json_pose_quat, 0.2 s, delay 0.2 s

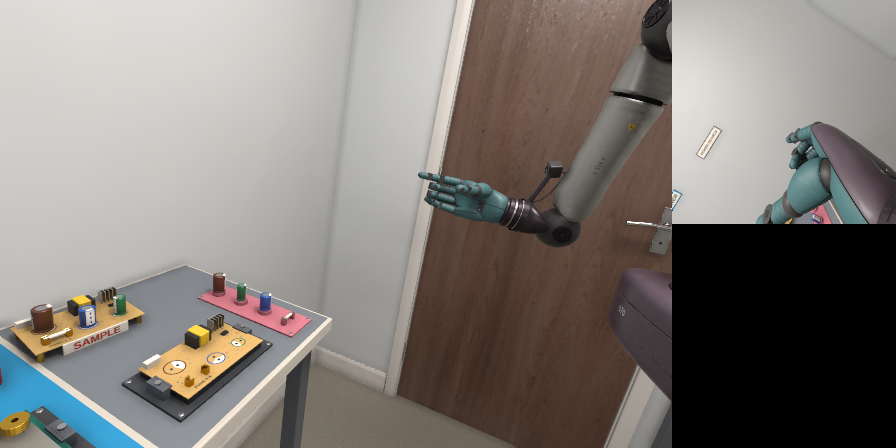R 378 -277 292, 77 62 17, 62 -78 4, 81, tips 15 -12 123, 17 106 124, 4 62 110, -12 63 114, -26 78 109. Camera 388 404 358, 26 -93 -26, -95 -30 12
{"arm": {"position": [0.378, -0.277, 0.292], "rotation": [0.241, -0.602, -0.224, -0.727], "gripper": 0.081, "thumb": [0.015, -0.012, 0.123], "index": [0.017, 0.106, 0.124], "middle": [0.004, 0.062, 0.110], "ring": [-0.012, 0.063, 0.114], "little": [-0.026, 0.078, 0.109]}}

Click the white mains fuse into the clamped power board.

{"arm": {"gripper": 0.072, "index": [0.016, 0.106, 0.124], "middle": [0.006, 0.043, 0.076], "ring": [-0.010, 0.040, 0.069], "little": [-0.022, 0.038, 0.060]}}
